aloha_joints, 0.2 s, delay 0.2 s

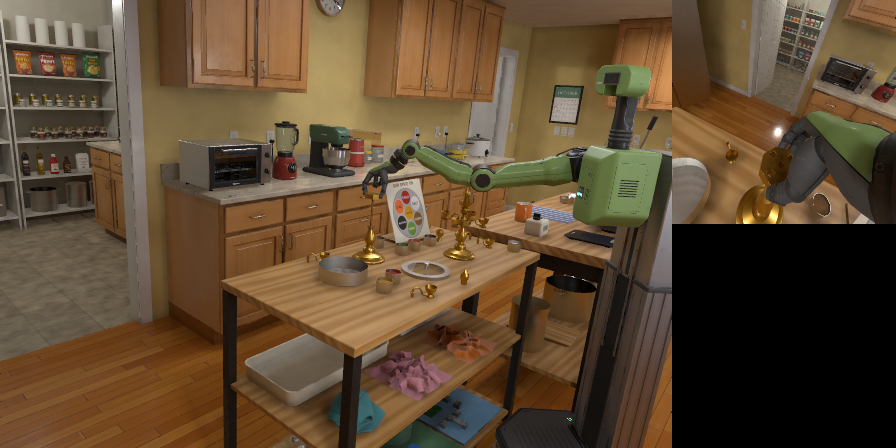R joints 72 12 42 -73 34, 793 -289 269, 20 25 -95, 79 -61 1, 54, tips 16 10 124, 24 78 125, 6 80 125, -10 43 56. Torso joints 754. Base. Camera 917 1571 640, 1 -97 -26, -100 -2 5
[1.252, 0.202, 0.732, -1.277, 0.595, 0.56, 0.016, 0.010, 0.124, 0.024, 0.078, 0.125, 0.006, 0.080, 0.125, -0.010, 0.043, 0.056, 0.754, 0.000, 0.000, 0.000]

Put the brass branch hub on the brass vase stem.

[1.233, 0.203, 0.743, -1.270, 0.598, 0.40, 0.018, 0.028, 0.122, 0.024, 0.068, 0.124, 0.006, 0.072, 0.123, -0.010, 0.043, 0.056, 0.754, 0.000, 0.000, 0.000]
